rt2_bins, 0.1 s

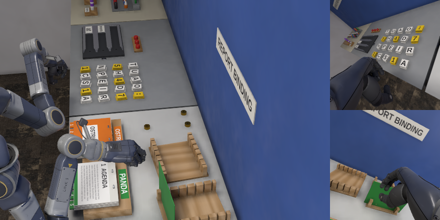R 494 -114 1062, 46 13 -88, 87 -29 41, 11, tips 15 34 124, 24 60 125, 7 60 125, -10 40 66, -22 39 59. L 401 558 997, 0 -1 -100, -76 -65 0, 17, tips 17 -24 106, 17 -70 107, 6 -44 74, -10 -40 66, -22 -40 59. Base. Camera 104 -1282 2135, 32 75 -58, 92 -39 0

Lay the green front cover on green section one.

0 141 112 130 134 141 133 227 128 128 128 128 128 128 128 128 128 128 128 128 128 128 128 128 128 128 128 128 128 209 128 128 128 128 128 128 128 128 128 128 128 128 128 128 128 128 128 128
